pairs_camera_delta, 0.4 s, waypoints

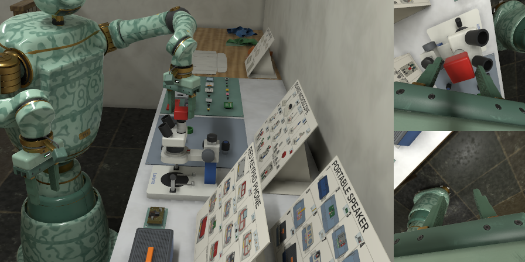R -354 143 1013, -3 90 44, -45 38 -81, 53. L -48 -62 1367, -2 90 44, -81 -27 52, 65. Base. Camera 826, 3 -90 -44

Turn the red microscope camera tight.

R: position x=+0 y=+0 z=+0 grip=+1 | L: position x=+0 y=+0 z=+1 rotation rx=+1.0 ry=-45.4 rz=-21.8
